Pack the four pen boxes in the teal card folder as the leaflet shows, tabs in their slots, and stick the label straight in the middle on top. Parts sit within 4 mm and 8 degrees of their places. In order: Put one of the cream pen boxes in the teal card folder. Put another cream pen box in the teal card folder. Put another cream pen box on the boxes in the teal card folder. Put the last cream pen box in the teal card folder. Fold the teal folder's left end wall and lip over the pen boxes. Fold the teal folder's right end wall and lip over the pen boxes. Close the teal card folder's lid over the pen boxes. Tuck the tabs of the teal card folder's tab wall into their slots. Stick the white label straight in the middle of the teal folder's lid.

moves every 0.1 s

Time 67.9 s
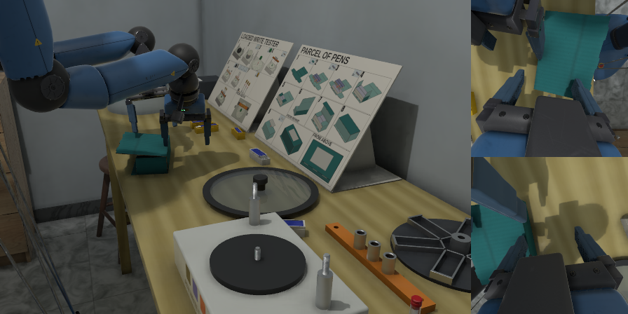C521 R466590508496594534599501511093e414535429 L444584518515593467401512489094e360532510

L498505500
L494512499
L495515499
L498515500
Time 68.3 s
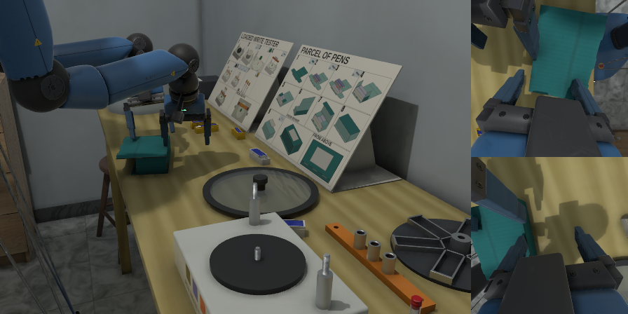C521 R466590508496594534599501511093e414535429 L443589517515593467401512489094e359532509

L500515501
L501517501
R499503499 L502518501
R497499499 L505515501
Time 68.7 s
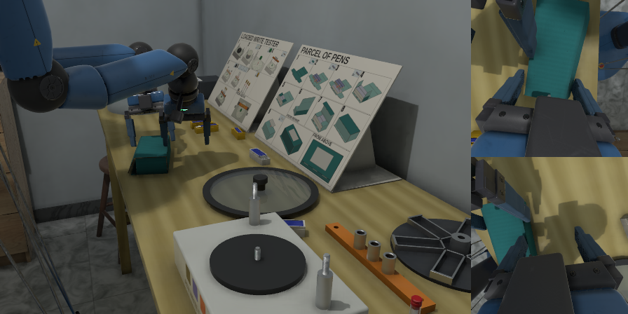C521 R465590508496594534599500510094e414535429 L443595517514593467401511489094e360532510

R489497498 L504510500
R479495498 L502505500500500499497
R472496497 L500501499500500502507
R470498497 L500498499500500506490
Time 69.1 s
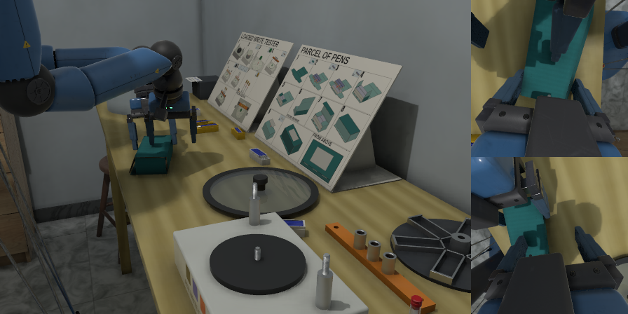C521 R455588507497594534599499511094e409536424 L443596517512594467401509489094e361531510

R479499498 L500497500499500509500
L501496500498500510500
R500500500 L501497500499500507500
L500499500500500503500
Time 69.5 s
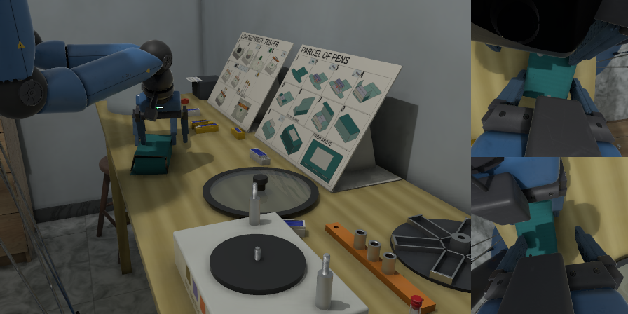C521 R452588506497594534599499511094e407536421 L444595517501594466401497489085e368528512

hold
L499500500500500500496
hold
hold
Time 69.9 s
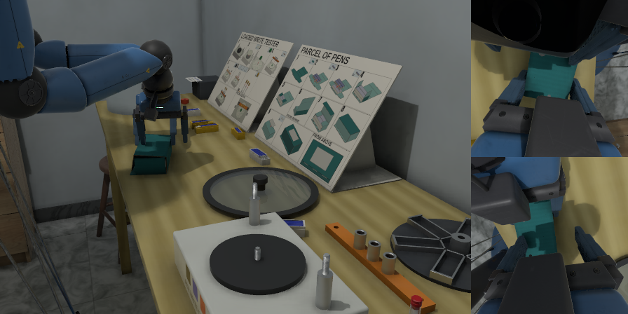C521 R452588506497594534599499511094e407536421 L444595517500594466401496489082e369528512

R500503500 L500501500501500496500
R500507500 L500503500501500492500
R500508500 L500503500501500490500
R500507500 L499503500501500490503
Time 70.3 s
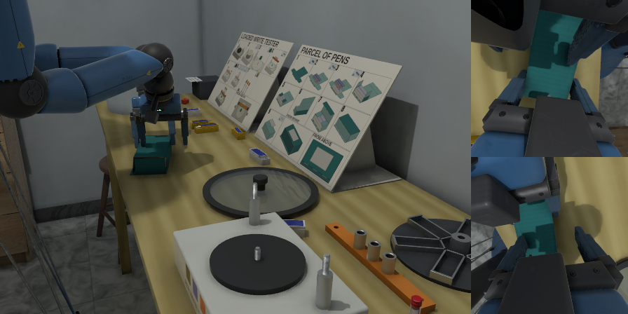C521 R452589506496594534599500511094e407536421 L444596517511594467401508489084e364530511

R500508500 L500503500501500493497
L501502500500500497490
L501502500500500499490
L501502500500500499490
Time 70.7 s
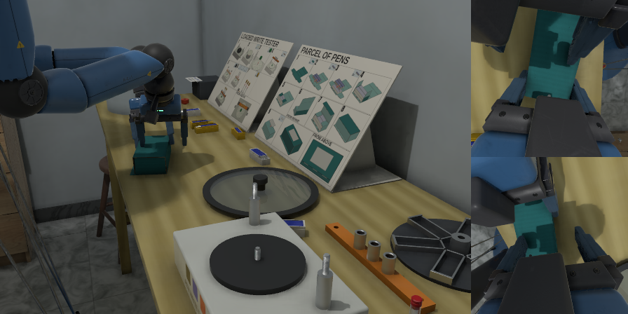C521 R451590506495594534599502511094e407536422 L443596517514593467401512489079e361531510

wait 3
L500501500500500499506
hold
hold
L500501500500500499515
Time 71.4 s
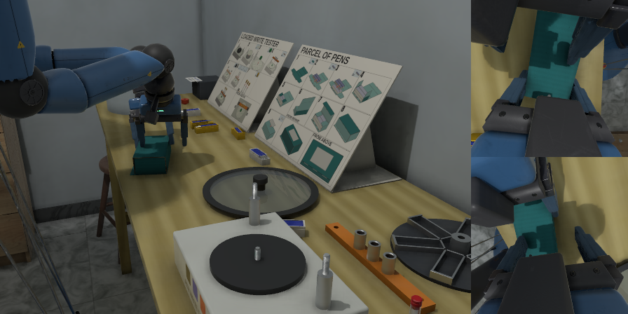C521 R451590506495594534599502511094e407536422 L443596517515593467401512489079e360532510

hold
hold
L502500501500500500500
R502503500 L502497501
